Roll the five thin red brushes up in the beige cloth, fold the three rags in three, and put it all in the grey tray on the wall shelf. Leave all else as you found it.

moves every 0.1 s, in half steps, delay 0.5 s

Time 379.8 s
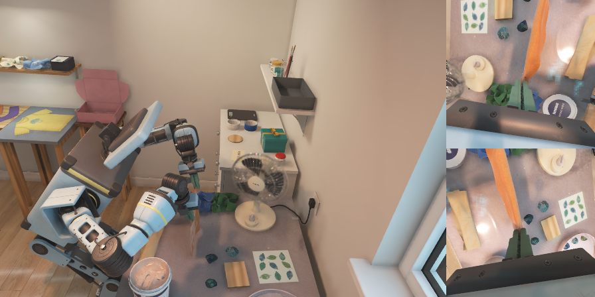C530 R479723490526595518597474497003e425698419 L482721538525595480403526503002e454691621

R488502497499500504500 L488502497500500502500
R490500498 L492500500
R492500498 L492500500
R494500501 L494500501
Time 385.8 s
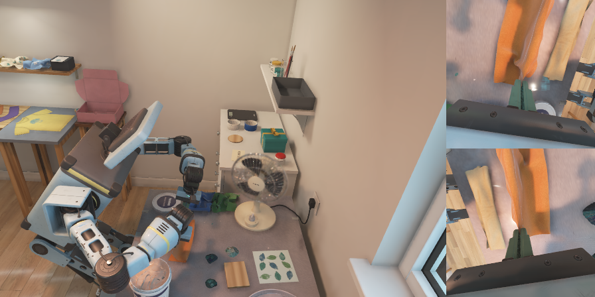C530 R461760488477595520597524497003e426716417 L467762537476595481403476503002e458718620

hold
hold
hold
hold
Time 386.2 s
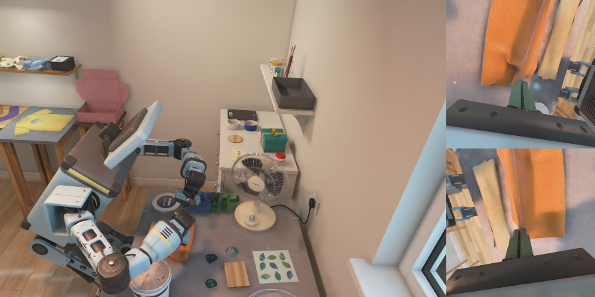C530 R457763488467592520594534497003e426716418 L463765537465592482406465503002e458721619

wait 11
R513494499499500496500 L512494501499500494500
R525488500500500490500 L525486500499500487500
R529484499499500485500 L529482499499500485500
R527484498499500485500 L530484497499500485500
R527482498499500485500 L530484497499500485500
R529484499499500485500 L529484499499500487500
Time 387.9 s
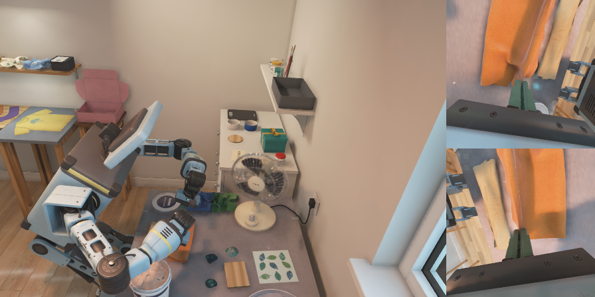C530 R457763488468592520594534497003e426716418 L463765537466592482406466503002e458721619

R529484499499500485500 L529484499499500487500
R529484499499500485500 L531482499499500485500
R531480499498500481500 L533482500501500480500
R531480499499500477500 L533480500499500477500
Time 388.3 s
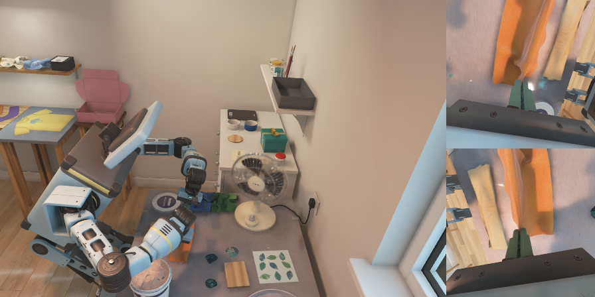C530 R463760488477595520597524497003e427714418 L469761536476595482403476503002e458717619

R531478499500500475500 L533480498498500475500e499474504
R532478497500500475500 L533480498498500475500e499474504
R532478497498500475500e490484491 L533478498500500475500
R529480499498500475500 L533480500500500475500
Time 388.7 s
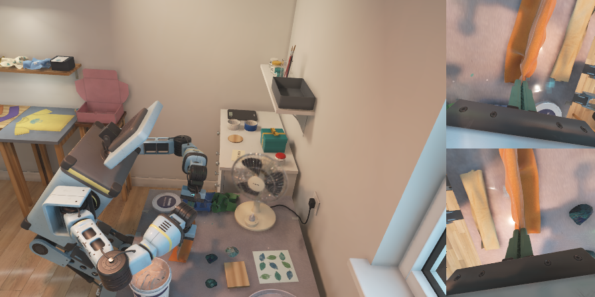C530 R469756488488597519599513497003e427713419 L476758536486597481401486503002e458713618

R525486500498500481500 L527486500499500479500
R517496498499500487500 L520496501499500487500
R516498500500500490500 L519498498500500490500
R515498499500500492500 L517500498500500492500
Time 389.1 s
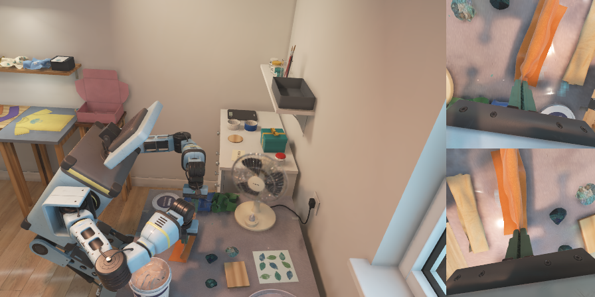C530 R476752488505598519600495497003e426710417 L483753536504598481400505503002e458708619

R509498498499500494500
L504500501
hold
hold
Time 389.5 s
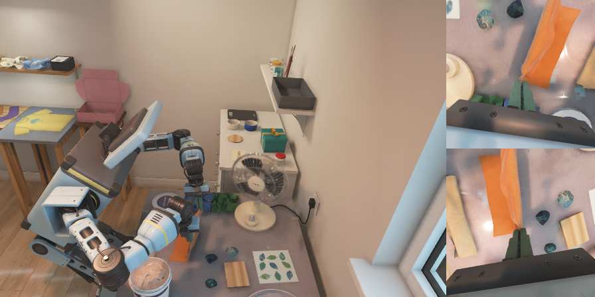C530 R481749488518597518598482497003e425709417 L489751536517597480402517503002e457706619

hold
hold
hold
hold
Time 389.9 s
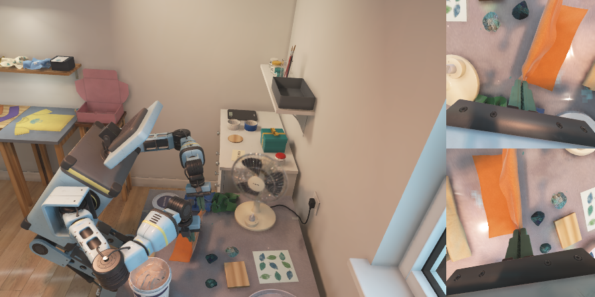C530 R482749488521596518598479497003e425709417 L490751536519596480402520503002e457706619

R487510501502500509500 L485508501500500508500
R475520502502500519500 L473518502500500516500
R471526501501502521500 L467524502501500521500
R469524501499500522500 L467524502501500521500
R467524500500500525500 L465524502502500525500
R465526502501500529500 L463524501501500529500
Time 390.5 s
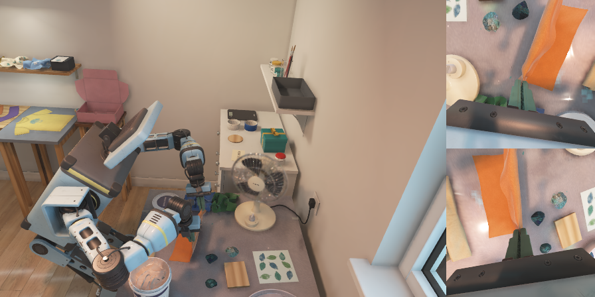C530 R481750488519596519598481497003e425710417 L489751536517597480402518503002e457707619

R465528502501500531500 L463524501501500531500
R467526502501500531500 L465524502501500531500
R471524501502500527500 L468522503502500527500
R473522500502500525500 L471520499502500525500
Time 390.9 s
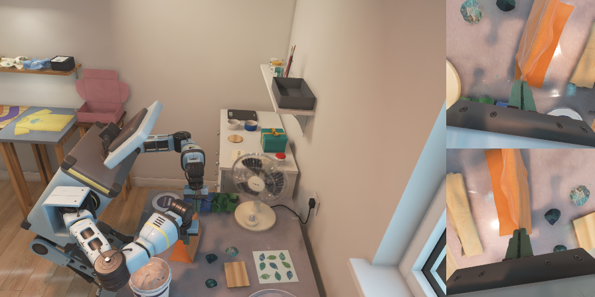C530 R475755488502598519600498497003e426712418 L482756536501598481400502503002e458711619

R477522501500500525500 L475520500501500523500
R481520502501500523500 L479520501501500523500
R484518500501500523500e508506508 L485518502500500525500
R485518501501500523500 L485518501500500525500
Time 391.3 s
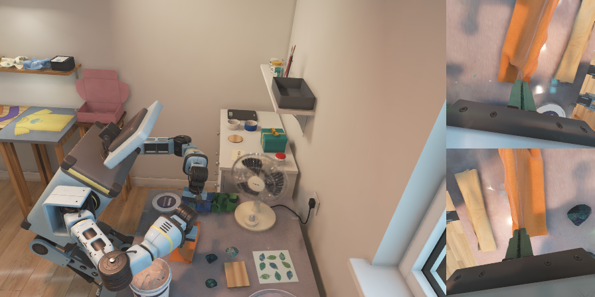C530 R468760488481596520598520497003e428715419 L475762536480596481402480503002e458716618

R487518501501500523500 L488518499502500523500
R490518500501500523500 L490518500501500521500
R494512499501500515500 L494512501501500513500
hold
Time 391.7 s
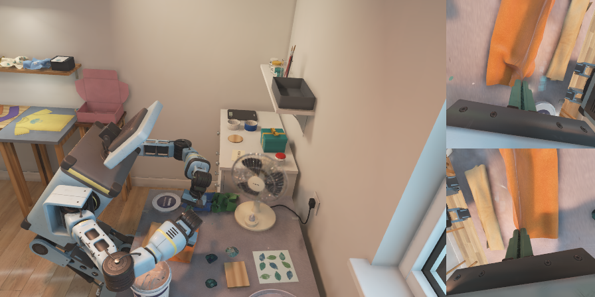C530 R463765488465591520593537497003e430717421 L470766537463591482407463503002e458721616

hold
hold
hold
hold
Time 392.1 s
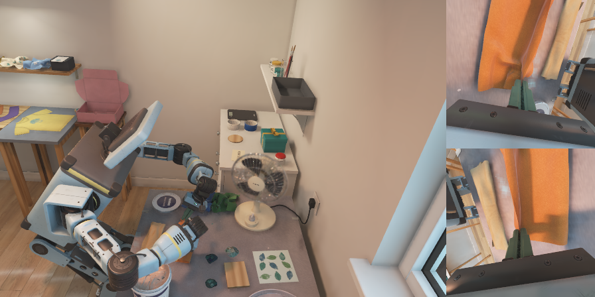C530 R461768488451585521586550497003e432720424 L468769537450585482413450503002e458725613

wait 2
R504508501501500506500 L504508501501500506500
R506514499500500510500 L506514499499500512500
R511516499500500508500 L510514500
R513510499 L513508499
R515508499 L515506499
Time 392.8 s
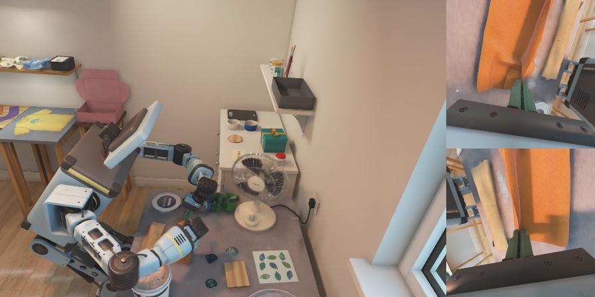C530 R461768488451585521586550497003e432720424 L468769537451585483413450503002e458725613

R515506499 L515508499
R508504500
hold
hold
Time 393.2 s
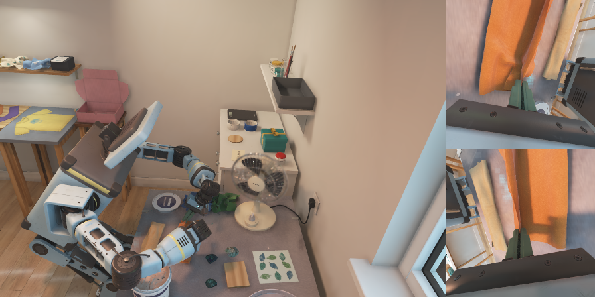C530 R463771488447582521584555497003e434722426 L470771537446582482416446503002e458727611

R500500500
hold
hold
R506500499499500498500 L510500500500500498500
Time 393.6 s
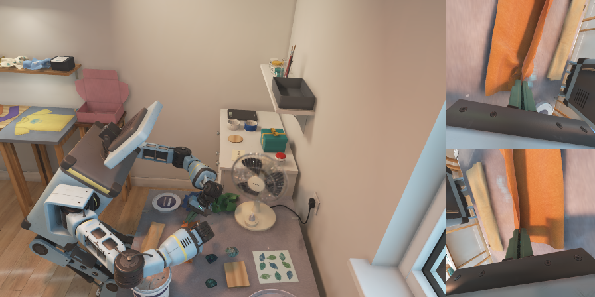C530 R465772488447582521584554497003e435722427 L472773536446582482416446503002e458727609

R513498499499500496500 L523498499501500496500
R516498500499500494500 L527498498501500494500
R515500499499500494500 L525498500500500492500
R509500498 L515500499
R502500499500500498500
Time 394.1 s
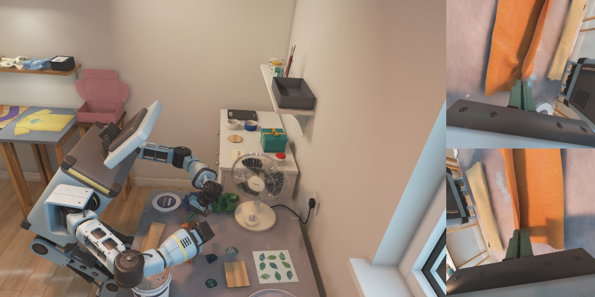C530 R466772488448583521584554497003e435722427 L473773536447583482416446503002e458727609

hold
hold
hold
hold
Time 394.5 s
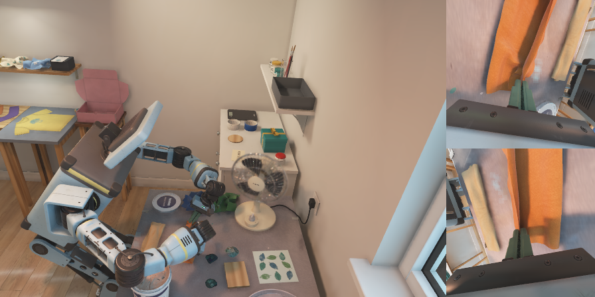C530 R468771488451585520586550497003e436722428 L477772536450585482413450502002e458726607

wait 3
R502498499500500492519 L504498501500500492520
R504496499499500485500 L506496499499502485500
R506496499498500481500 L506496499498502481500
R508498500498500481500 L506498499498500481500
R512500501499500479500 L510500500499498479500
R515500499499500477500 L513502499499500477500
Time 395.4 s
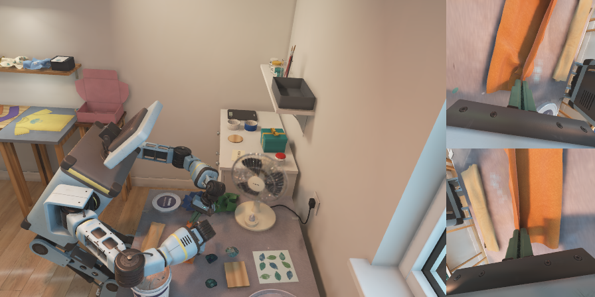C530 R469772488452585521587550497005e435721427 L477772536451585482413450503003e458725607

R515500499500500475500 L513502499499500477500
R516500500500500475500 L513500499500500475500
R523502499499500471500e485488484 L519500498499500471500
R530500497498500467500 L525500500498500467500e499482522
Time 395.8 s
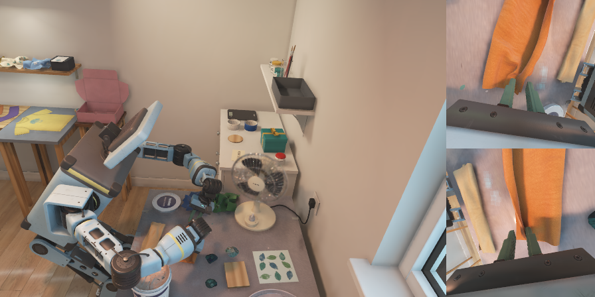C530 R470771488464591520593537497022e433720424 L479772536463591482407463503022e458723611

R531496499500500467500 L527498500498500467500e500478518
R531492499499500471500 L527492498499500471500
R529484499499500479500 L525482498499500479500
R525472498499500487500 L519472498499500487500
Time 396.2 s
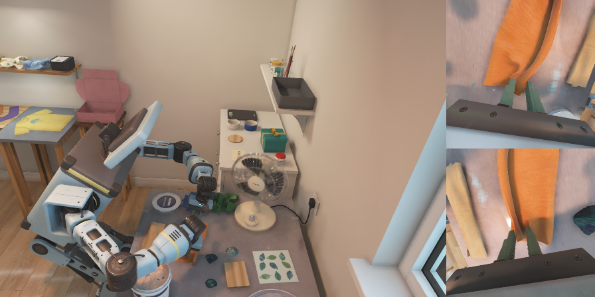C530 R474771488482596520598520496022e430718421 L482772536480596482402480503022e458721615

R517464498 L512464501
R508462500 L506462499
R504462501 L502460499
R504464501 L500464500
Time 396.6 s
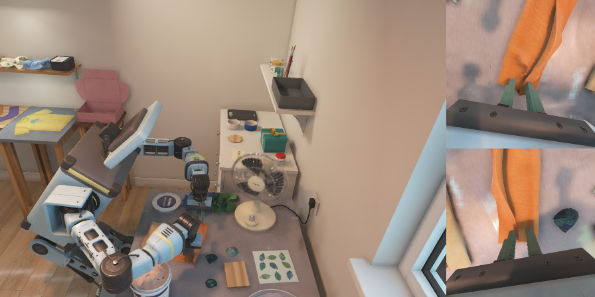C530 R480770488504598519600497496022e427717419 L487771536502598481400503503022e458717618

R502476500 L500478500
R502492500
hold
L500500500
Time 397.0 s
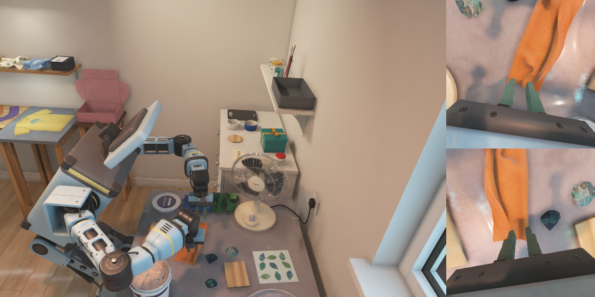C530 R483763487507598518600493496022e428714420 L490763536506598481400507503022e458713617

R498504500500502500526 L502502500500500500525
R499520496499512504500 L511518499503506503500
R500538490498524508500 L519538497504512507500
R501546488498530510500 L524548494506514510500
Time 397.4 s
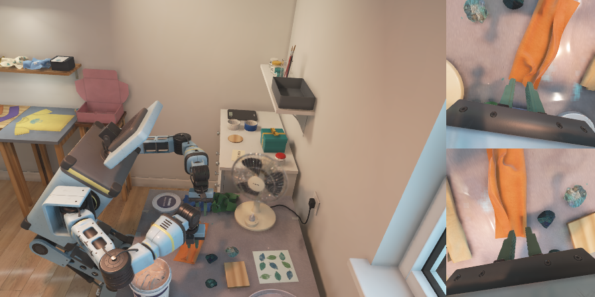C530 R484758487507598518600493496022e429713420 L490759536506598481400507503022e458711617

R499544489498528510500 L524544494504512507500
R497528495499518506500 L515526498503508505500
hold
L500500500
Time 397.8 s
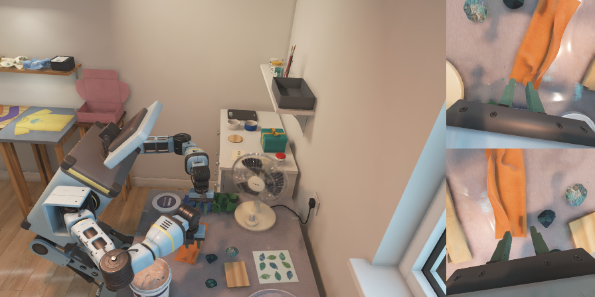C530 R483761487506598518599495490048e429714420 L491762536504598482400505506022e458713615

hold
hold
hold
R502508500498500500490 L502508500500500498490
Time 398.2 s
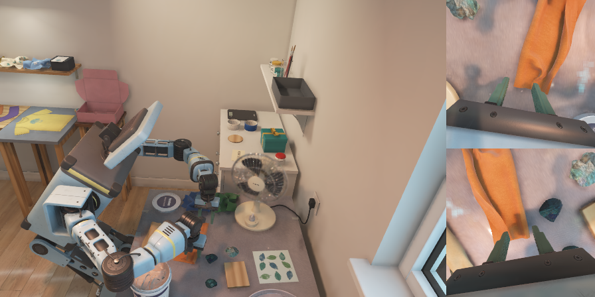C530 R483769485504599515597500474048e429717420 L495769535497599485401499514047e459716610

R502516500 L502516499502500499500
R502520500498500501500 L504520499
R502518499498500501500 L504518499502500500500
R502518499 L502520500
R500518500 L500520500
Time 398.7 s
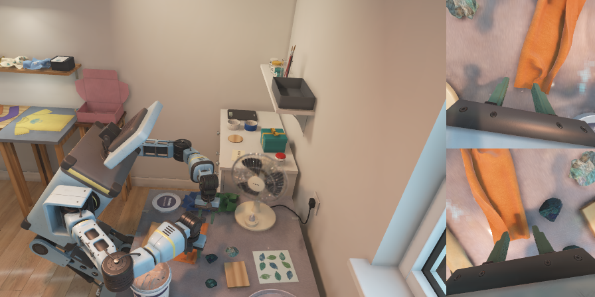C530 R483769485504599515597500474046e429717420 L495769535498599485401500514047e459717610

R500512500 L502514500
hold
R500502500
hold
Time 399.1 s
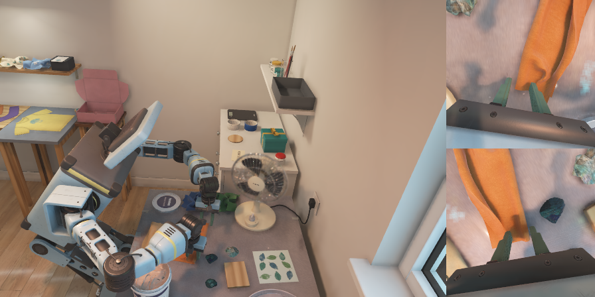C530 R484773485503599514597500474038e430718421 L496773535498599486401500514037e459719608

R500500500500500500497 L500500500500500500497
R500500500500500500496 L500500500500500500496
hold
R500500500500500500497 L500500500500500500497
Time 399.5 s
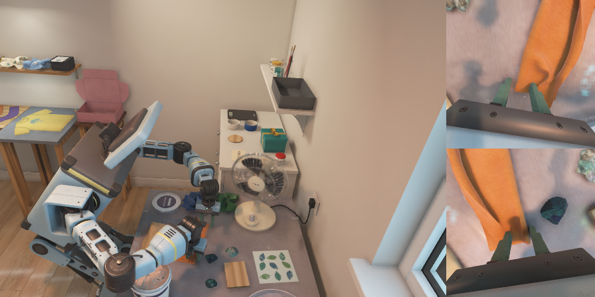C530 R484775485503599513597500474038e430719421 L496776535498599486401500514037e459719608

hold
R500500500500500500497 L500500500500500500497
hold
R500500500500500500497 L500500500500500500497
hold
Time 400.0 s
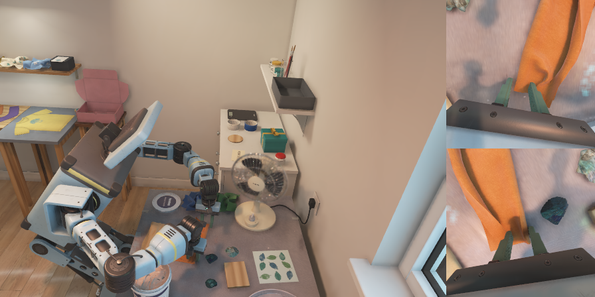C530 R484775485503599513597500474031e430719421 L496776535498599486401500514030e459719608

R500500500500500500497 L500500500500500500497
hold
R500500500500500500497 L500500500500500500497
hold
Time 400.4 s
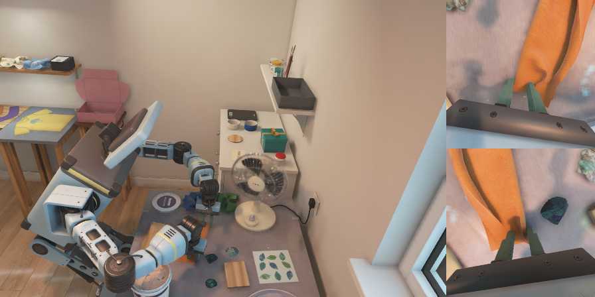C530 R484775485503599513597500474025e430719421 L496776535498599486401500514024e459719608

R500500500500500500497 L500500500500500500497
hold
R500500500500500500497 L500500500500500500497
hold
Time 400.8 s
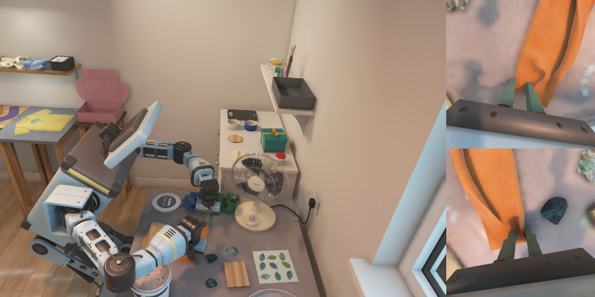C530 R484775485503599513597500474019e430719421 L496776535498599486401500514018e459719608

R500500500500500500497 L500500500500500500497
hold
R500500500500500500497 L500500500500500500497
hold
